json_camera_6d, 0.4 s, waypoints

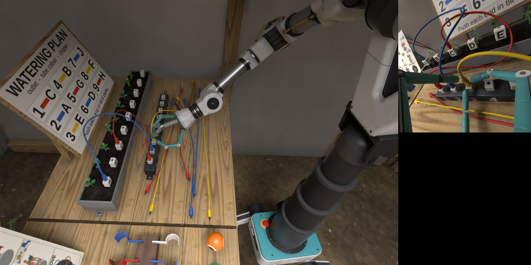R -197 34 929, -84 53 8, 14 8 99, 29, tips 0 -20 167, 17 10 167, -18 14 169. Base. Camera 786, 1 -66 -76
{"arm": {"position": [-0.197, 0.034, 0.929], "rotation": [-0.521, -0.842, 0.141, 0.139, 0.079, 0.987], "gripper": 0.029, "thumb": [0.000, -0.020, 0.167], "index": [0.017, 0.010, 0.167], "middle": [-0.018, 0.014, 0.169]}, "base": [0.000, 0.000, 0.000]}

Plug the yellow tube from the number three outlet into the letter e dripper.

{"arm": {"position": [-0.163, 0.012, 0.928], "rotation": [-0.521, -0.842, 0.138, 0.135, 0.078, 0.988], "gripper": 0.027, "thumb": [0.000, -0.021, 0.168], "index": [0.018, 0.010, 0.168], "middle": [-0.017, 0.011, 0.167]}, "base": [0.000, 0.000, 0.000]}
